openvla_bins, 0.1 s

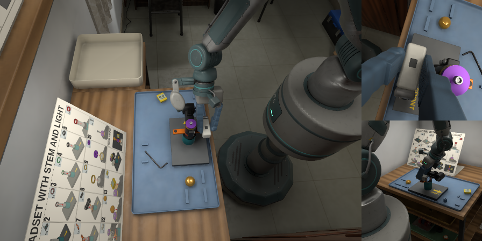R 75 27 756, 1 87 49, -100 5 -6, 26. Camera 801, 3 -48 -88

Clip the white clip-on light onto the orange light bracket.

128 129 129 128 128 128 0
